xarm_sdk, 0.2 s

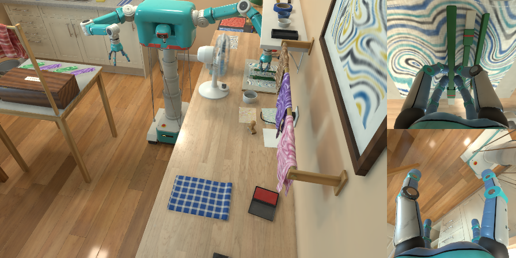R 373 -257 1025, 0 0 -100, 1 100 0, 126, tips 0 -73 123, 72 0 123, 0 72 123, -72 0 123. L 227 761 973, 1 0 -100, 71 71 1, 16, tips 0 14 122, 15 0 123, 0 -15 122, -14 0 122. Base. Camera 1994 627 2011, -71 -15 -69, -20 98 -1
right.set_servo_cartesian([373.0, -256.9, 1025.1, 179.7, 0.3, 179.3])
right.set_gripper_position(850)
right.move_thumb(0.0, -72.6, 123.2)
right.move_index(72.4, 0.0, 123.3)
right.move_middle(0.0, 72.4, 123.3)
right.move_ring(-72.4, 0.0, 123.3)
left.set_servo_cartesian([227.5, 760.6, 973.0, 179.6, 0.1, 135.1])
left.set_gripper_position(106)
left.move_thumb(0.0, 13.9, 122.5)
left.move_index(14.8, 0.0, 122.5)
left.move_middle(0.0, -15.2, 122.2)
left.move_ring(-14.0, 0.0, 122.1)
base.move(0.0, 0.0, 0.0)

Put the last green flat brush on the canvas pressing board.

right.set_servo_cartesian([373.0, -256.8, 1025.3, 179.8, 0.2, 179.3])
right.move_index(72.3, 0.0, 123.3)
right.move_middle(0.0, 72.3, 123.3)
right.move_ring(-72.3, 0.0, 123.3)
left.set_servo_cartesian([237.0, 764.1, 965.9, 179.4, 0.1, 135.0])
left.set_gripper_position(4)
left.move_thumb(0.0, 6.6, 118.8)
left.move_index(2.9, 1.0, 116.5)
left.move_middle(1.0, -4.1, 116.3)
left.move_ring(-3.9, 1.0, 117.1)
